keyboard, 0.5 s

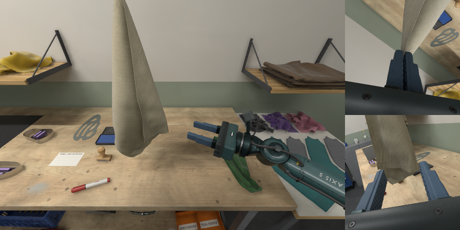R 69 288 337, -90 0 43, 43 0 90, 50. L -109 -63 374, -2 87 50, -89 21 -40, 2. Base. Head 0 34. Camera 1204, 0 56 83, 100 0 0

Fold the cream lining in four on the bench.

R> a2 f13 s17 e4 L> d1 w6 q12 l7 x2
